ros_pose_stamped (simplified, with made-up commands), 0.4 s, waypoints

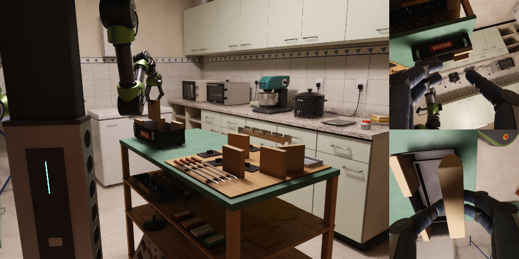R 508 -297 264, 8 8 -99, -51 86 3, 19, tips 0 -18 144, 12 18 146, -12 18 146. L 440 79 290, 53 -60 -60, 85 41 34, 33, tips 0 26 146, 12 -25 147, -12 -25 147. Base. Camera -1145 -461 440, 98 -3 -20, -4 -100 -2
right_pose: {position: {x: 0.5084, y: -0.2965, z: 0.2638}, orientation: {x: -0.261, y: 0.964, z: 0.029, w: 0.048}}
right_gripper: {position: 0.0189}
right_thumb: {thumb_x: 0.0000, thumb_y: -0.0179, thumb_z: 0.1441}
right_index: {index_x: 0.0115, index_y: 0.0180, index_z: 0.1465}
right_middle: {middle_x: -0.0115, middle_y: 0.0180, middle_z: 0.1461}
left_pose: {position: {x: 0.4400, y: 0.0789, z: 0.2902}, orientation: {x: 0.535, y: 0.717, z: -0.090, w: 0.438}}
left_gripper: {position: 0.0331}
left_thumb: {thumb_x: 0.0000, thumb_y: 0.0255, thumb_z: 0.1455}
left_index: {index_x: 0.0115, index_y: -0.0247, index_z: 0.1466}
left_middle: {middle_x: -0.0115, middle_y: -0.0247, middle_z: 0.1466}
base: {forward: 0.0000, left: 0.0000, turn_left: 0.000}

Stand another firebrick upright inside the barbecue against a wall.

right_pose: {position: {x: 0.5049, y: -0.3014, z: 0.1736}, orientation: {x: -0.257, y: 0.964, z: 0.053, w: 0.042}}
right_gripper: {position: 0.0040}
right_thumb: {thumb_x: 0.0000, thumb_y: 0.0033, thumb_z: 0.1350}
right_index: {index_x: 0.0115, index_y: -0.0027, index_z: 0.1375}
right_middle: {middle_x: -0.0115, middle_y: -0.0017, middle_z: 0.1382}
left_pose: {position: {x: 0.4395, y: 0.0791, z: 0.2904}, orientation: {x: 0.535, y: 0.717, z: -0.090, w: 0.439}}
left_thumb: {thumb_x: 0.0000, thumb_y: 0.0258, thumb_z: 0.1456}
left_index: {index_x: 0.0115, index_y: -0.0245, index_z: 0.1462}
left_middle: {middle_x: -0.0115, middle_y: -0.0245, middle_z: 0.1462}
